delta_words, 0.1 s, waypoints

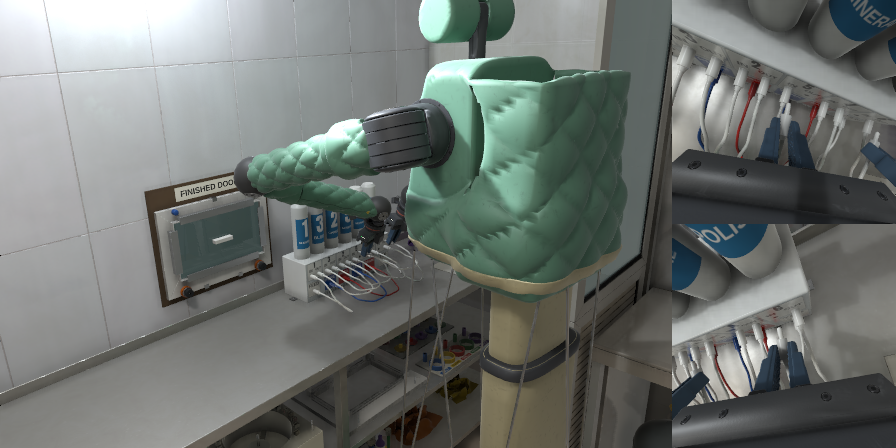R 181 737 2009, -37 90 23, 77 16 62, 12. L 78 738 1902, -22 90 37, 63 -16 76, 12. Base. Camera 880, -1 31 95, 100 4 0

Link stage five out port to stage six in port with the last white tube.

R left 5 down 6 away 6 ccw 3 close 12 L right 6 down 5 away 18 tipaway 1 cw 4 close 12 B500500500
